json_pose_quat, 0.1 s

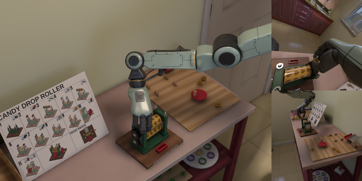R 552 442 172, 0 0 -100, -75 66 0, 18, tips 20 39 148, 31 75 150, 8 76 149, -13 49 78. Base. Camera -197 1321 1358, 51 -56 -66, -74 -67 0
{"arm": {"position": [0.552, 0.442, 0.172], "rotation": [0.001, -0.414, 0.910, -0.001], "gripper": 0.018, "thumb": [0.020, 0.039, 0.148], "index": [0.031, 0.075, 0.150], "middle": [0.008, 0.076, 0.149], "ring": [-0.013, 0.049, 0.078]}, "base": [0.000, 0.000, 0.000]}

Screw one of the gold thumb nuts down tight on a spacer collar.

{"arm": {"rotation": [0.000, -0.386, 0.923, -0.001], "gripper": 0.001, "thumb": [0.024, 0.069, 0.135], "index": [0.028, 0.058, 0.144], "middle": [0.007, 0.059, 0.143], "ring": [-0.013, 0.049, 0.075]}}
